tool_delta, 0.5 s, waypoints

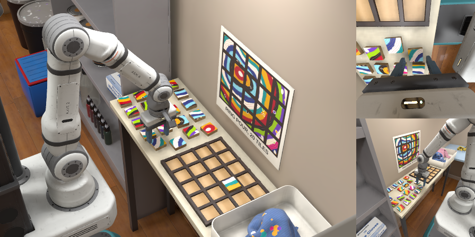R -72 1210 1234, -5 99 9, -83 1 -55, 56. Camera 2057, 0 68 74, 100 0 0

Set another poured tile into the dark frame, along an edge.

R503501524499500499500
